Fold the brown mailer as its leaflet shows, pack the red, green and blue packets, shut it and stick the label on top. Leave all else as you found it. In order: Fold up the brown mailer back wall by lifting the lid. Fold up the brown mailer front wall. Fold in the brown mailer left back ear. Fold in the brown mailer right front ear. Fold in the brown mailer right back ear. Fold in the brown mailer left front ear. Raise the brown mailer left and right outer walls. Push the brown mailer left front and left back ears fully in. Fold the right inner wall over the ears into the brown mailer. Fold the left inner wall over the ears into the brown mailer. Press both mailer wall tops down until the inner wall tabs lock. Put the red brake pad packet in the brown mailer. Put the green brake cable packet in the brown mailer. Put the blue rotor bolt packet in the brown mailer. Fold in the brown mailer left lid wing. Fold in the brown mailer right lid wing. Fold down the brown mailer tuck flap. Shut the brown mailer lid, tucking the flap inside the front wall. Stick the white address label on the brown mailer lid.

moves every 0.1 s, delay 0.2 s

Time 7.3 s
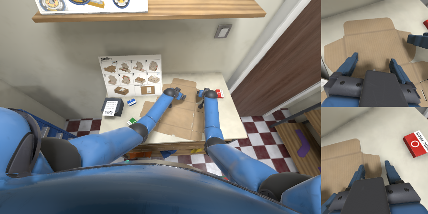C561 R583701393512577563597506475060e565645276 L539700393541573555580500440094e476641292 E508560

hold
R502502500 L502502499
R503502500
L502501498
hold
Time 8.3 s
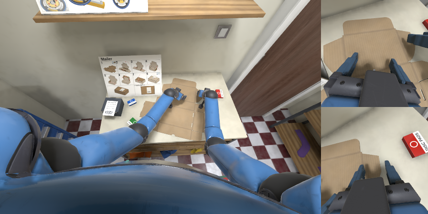C560 R583702393512577563597506475060e565645277 L539702393541573555580500440094e477641293 E508560

R496511500 L501508499
R496507500 L501506498
R501500499 L501500498
hold
hold
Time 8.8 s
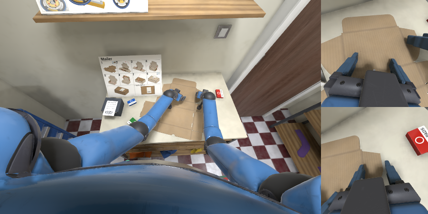C560 R582705394512576563597506475060e565644278 L539705393541573555580500440094e477640294 E508560

R501501499
hold
hold
R499501499 L501501498
R497501500 L501504498
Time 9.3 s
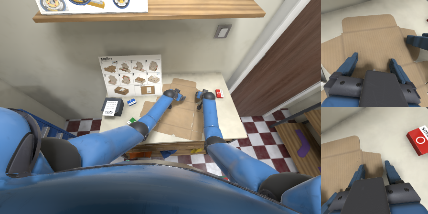C561 R582705394512576563597506475060e565644278 L539705393541573555580500440094e477640294 E508560

R495501501
R495502501 L501504498
R497499501
R498494500
R496488500
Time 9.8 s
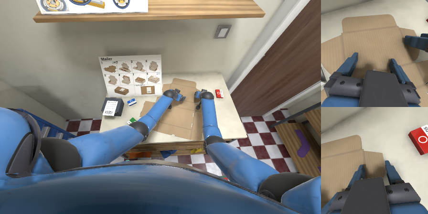C560 R580705394512576563597505475061e564644278 L539705394541573555580500441094e477640294 E508560

R494484501
R490482502
R488481502
R501492499500500502500 L501505498
R518506495501500504500 L501507498
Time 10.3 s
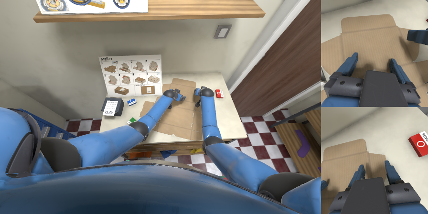C560 R576696395512576563597506475060e563645278 L539705394541573555580500440094e477640294 E508560

R520519495501500504500 L501508498
R511527498501500504500
R500522501501500504500
R493510502501500503500
R492496502501500503500
